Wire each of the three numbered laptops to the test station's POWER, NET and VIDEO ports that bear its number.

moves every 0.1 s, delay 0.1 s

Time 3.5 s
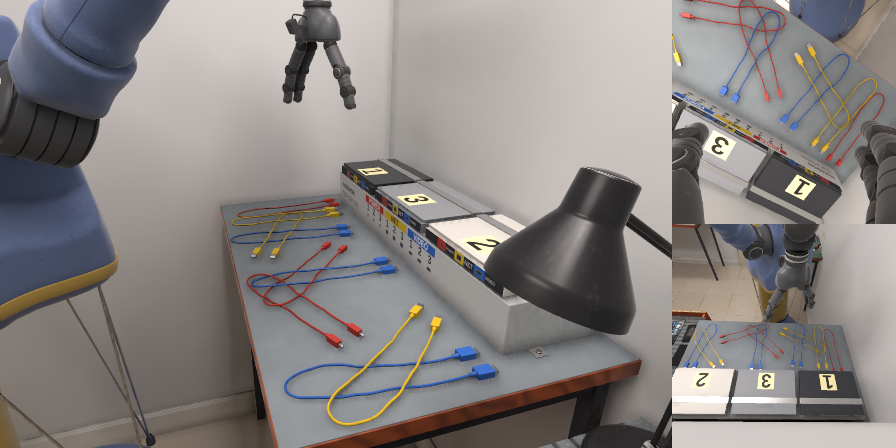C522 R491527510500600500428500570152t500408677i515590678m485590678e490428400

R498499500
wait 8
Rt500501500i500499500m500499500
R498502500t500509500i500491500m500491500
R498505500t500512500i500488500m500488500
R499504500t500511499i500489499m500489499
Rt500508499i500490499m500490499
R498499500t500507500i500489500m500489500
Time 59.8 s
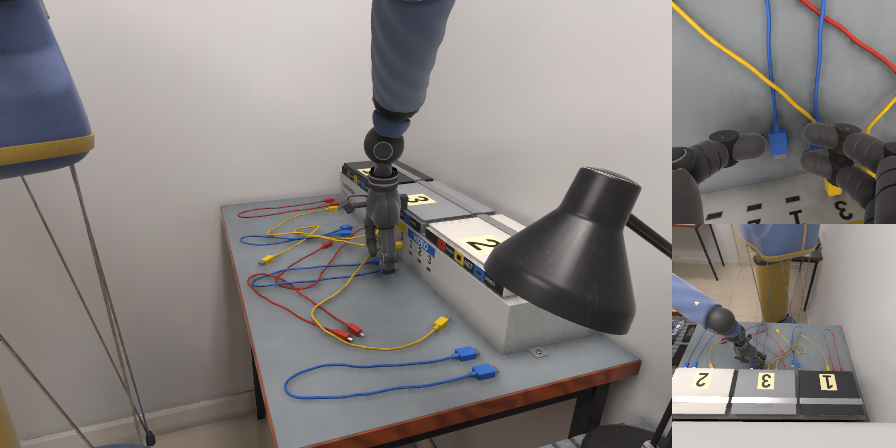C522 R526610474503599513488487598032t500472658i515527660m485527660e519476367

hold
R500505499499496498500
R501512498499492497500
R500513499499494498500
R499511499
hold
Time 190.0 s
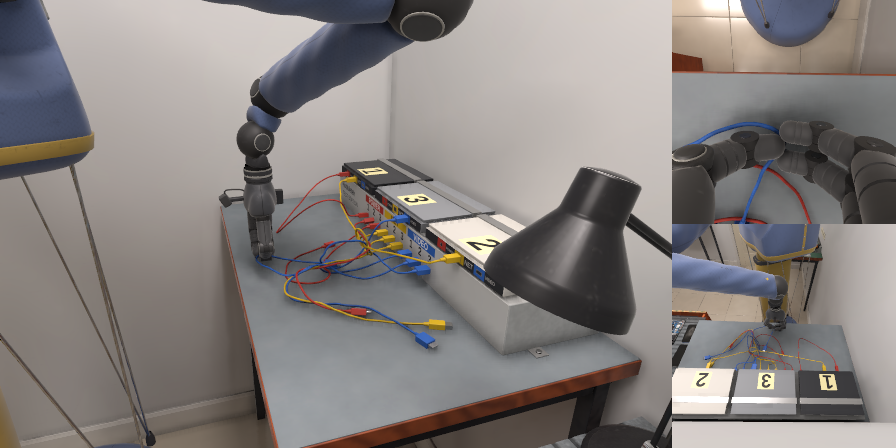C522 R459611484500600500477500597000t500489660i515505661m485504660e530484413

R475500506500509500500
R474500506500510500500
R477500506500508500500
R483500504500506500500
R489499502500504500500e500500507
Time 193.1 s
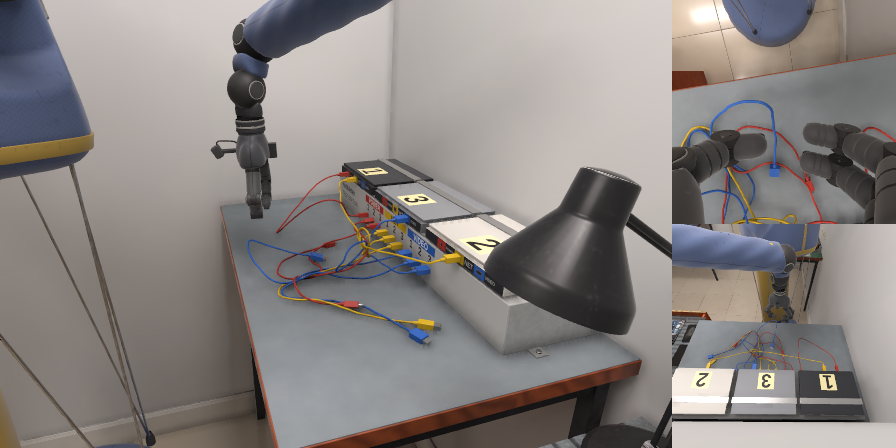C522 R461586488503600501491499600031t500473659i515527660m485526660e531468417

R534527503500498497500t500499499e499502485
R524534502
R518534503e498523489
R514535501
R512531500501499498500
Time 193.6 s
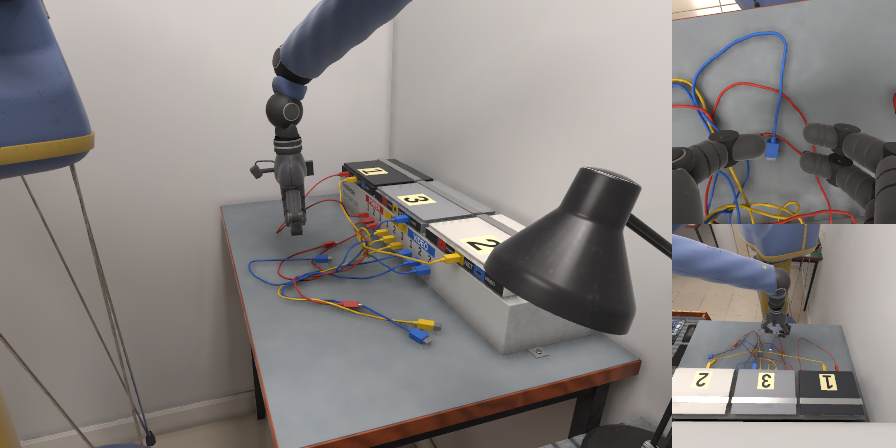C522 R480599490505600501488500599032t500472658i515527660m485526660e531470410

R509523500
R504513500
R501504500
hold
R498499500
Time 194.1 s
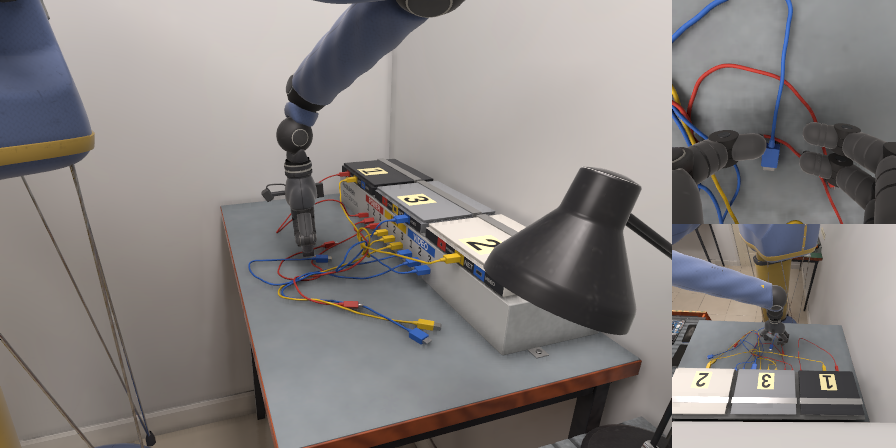C522 R484610491507600502488499599032t500472658i515527660m485526660e530477408

hold
hold
R506499496500498501500
R513500493500497501500
R513503493500497501500
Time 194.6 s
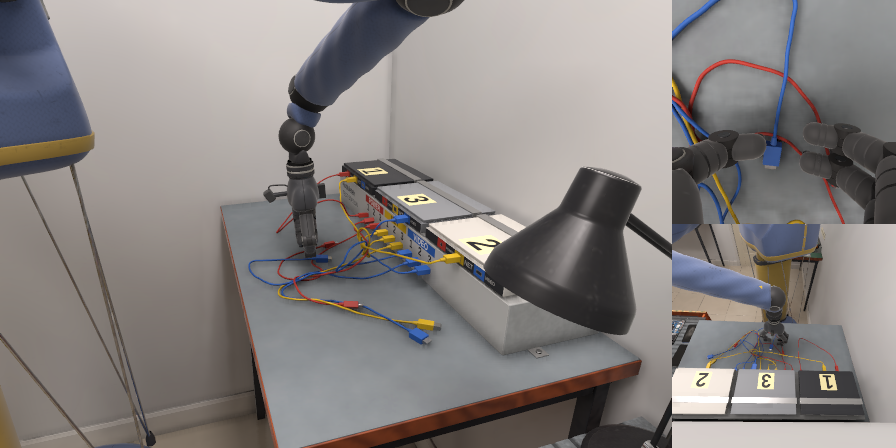C522 R486610490506600502486499599032t500472658i515527660m485526660e530477407

R509506496500497501500
R504508499
R501508500
R499507500
R498505500
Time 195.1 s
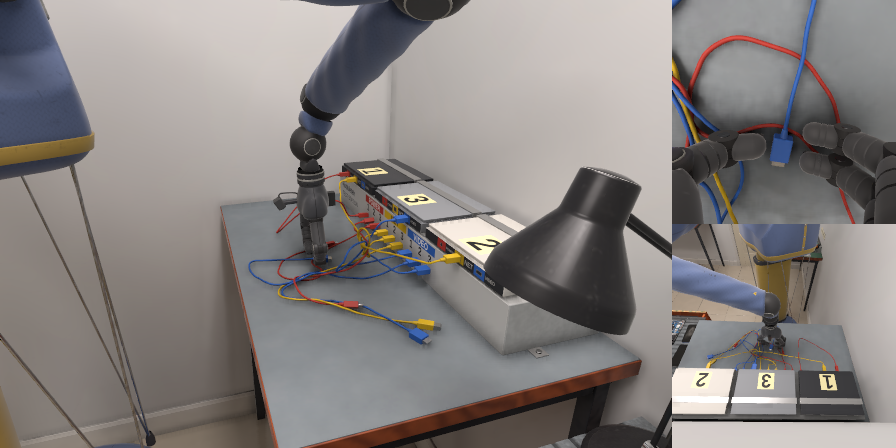C522 R490615488505600502482499598032t500472658i515527660m485526660e529479402

hold
hold
hold
Rt500505500i500495500m500495500
hold
hold
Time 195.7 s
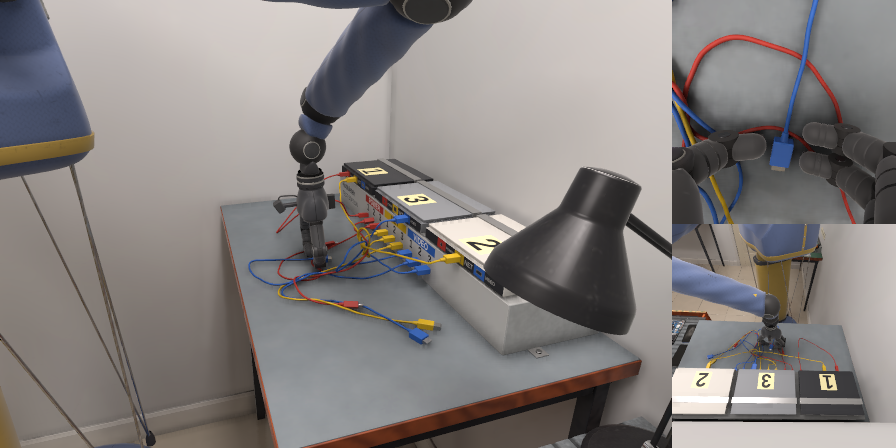C522 R490616488505600502483499598028t500474658i515524660m485524660e529479402

Rt500503500i500495500m500495500
Ri500495500m500495500
Rt500503500i500495500
Rt500503500i500495500m500495500
Rt500504500i500495500m500495500
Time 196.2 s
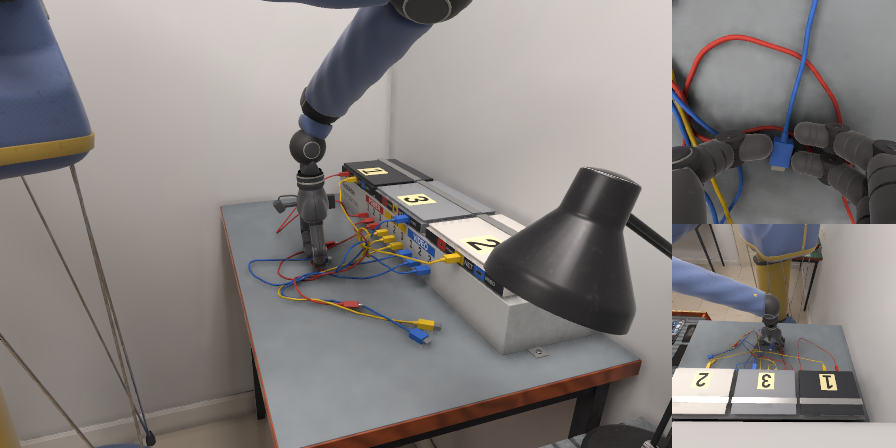C522 R490616488505600502483499598016t500478658i515517660m485517660e529479402

Rt500499500i500495500m500501500
Ri500495500m500501500
Ri500495501
Ri500495500
Ri500495500
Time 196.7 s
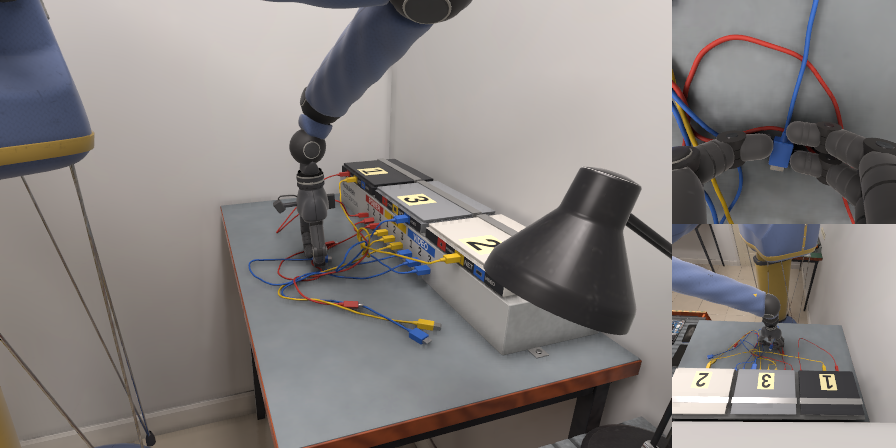C522 R490616488505600502483499598014t500478659i515511660m485517660e529479402

Rt500505498i500498498m500497498
R499498500m500497499
R499496500t500505499i500499499m500497499e500496499
R498493500t500504499i500497499m500497499
R498490500t500505499m500496499
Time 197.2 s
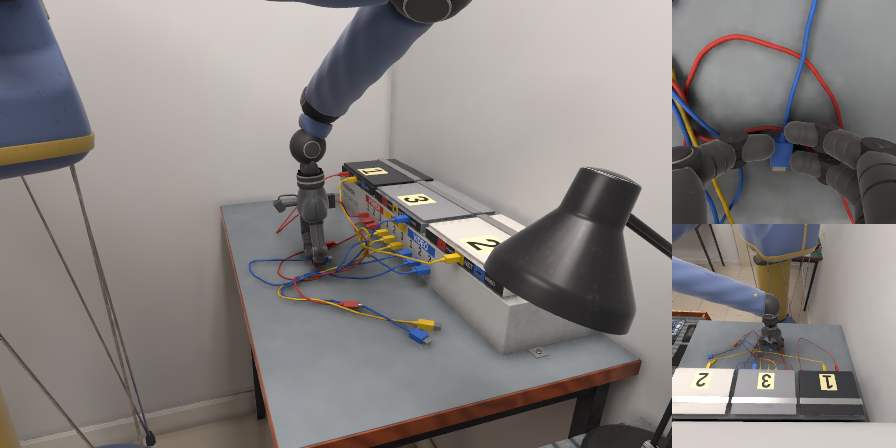C522 R490615488505600502483499598010t500480658i515510660m485516660e529478402

R499491500t500505498i500495497m500495498
Rt500506498
Rt500506497i500494497m500494498
hold
Rt500507496i500493496m500493497
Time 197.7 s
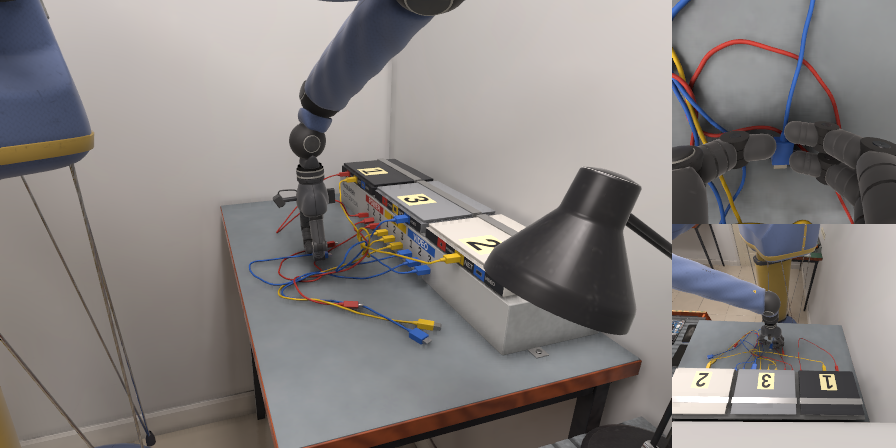C522 R490613488505600502483499598009t500481659i515509661m485516661e529477402

R499493501
R499484503t500509496i500493496m500492496
R500472508
R501459515501499499500i500492496m500491496e502480500
R504451523502498499500t500510495i500491495e502475504
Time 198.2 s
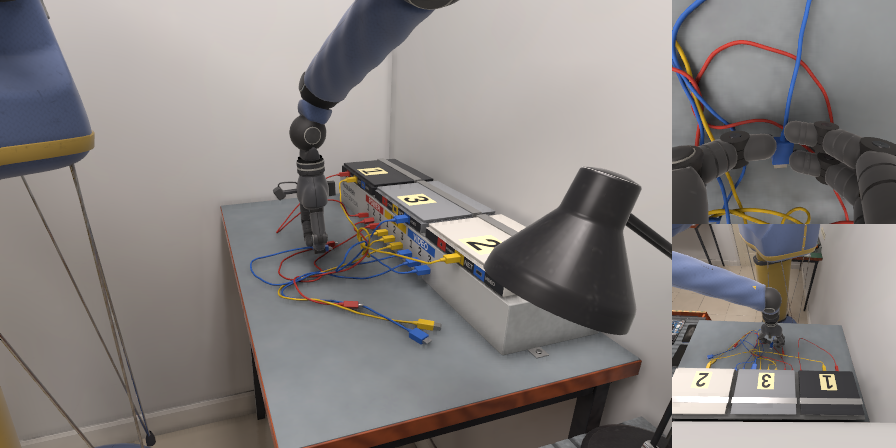C522 R491604490505600502482498598009t500481659i515509661m485516661e530472402

R505453529502497499500t500511494m500490495e503476509
R506461535503497499500i500490494
R508471544503496499500t500512494m500489495
R509484548504496499500i500489494
R509492553504496498500t500513493m500488494e502497532
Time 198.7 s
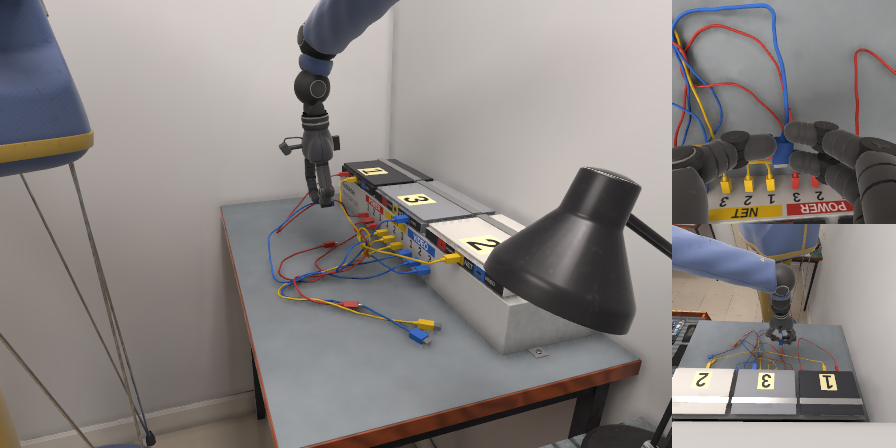C522 R494585506506600508477494597009t500481659i515509661m485516661e531464409

R509498553505496498500i500488493e503500533
R509499553505496498500t500514492m500487493e501503532
R510502550505496499500i500487492e500507527
R511500547506495499500t500515491e500504522
R511505536505496498500m500486493
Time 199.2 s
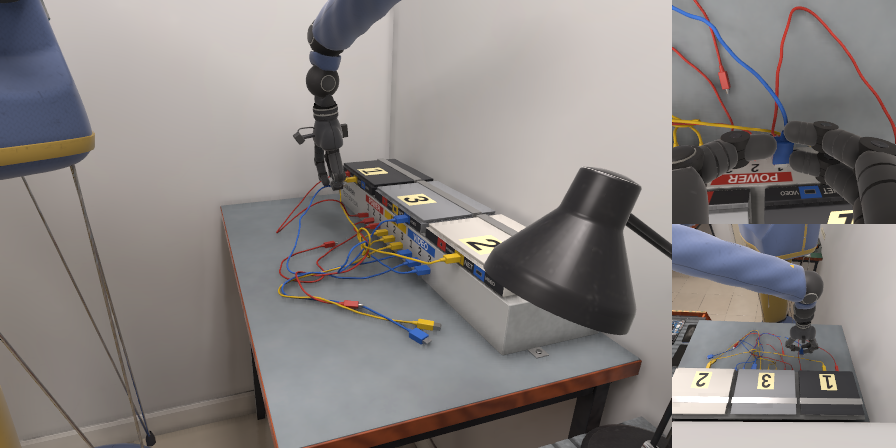C522 R500584537507598517469486594009t500481659i515509661m485516661e531463431

R509509522504497498500t500516491i500486492
R506508509503498499500m500485492
Rt500517490i500486491
Ri500485490m500484491
R498498500501500500500t500518489
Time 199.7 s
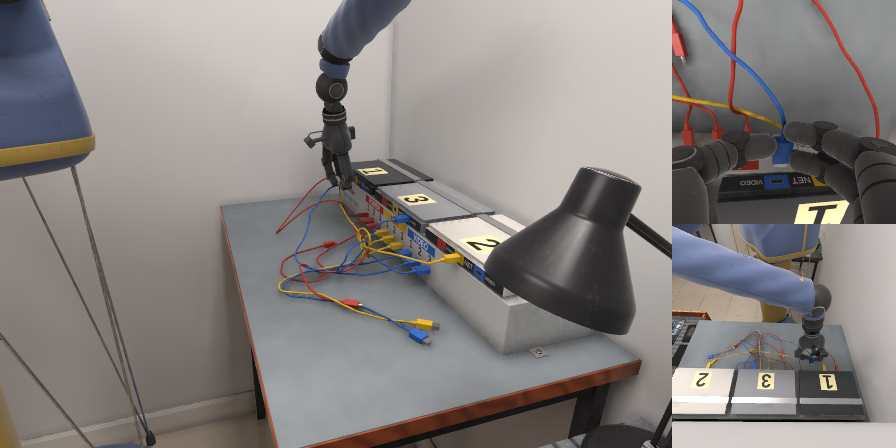C522 R504587546508597522465482592009t500481659i515509662m485516661e531466433

Ri500484490
Rt500519489m500483491
R502499501501501499500t500519488
R507500503501501498500t500520488i500483489m500482490
R510500504501502497500
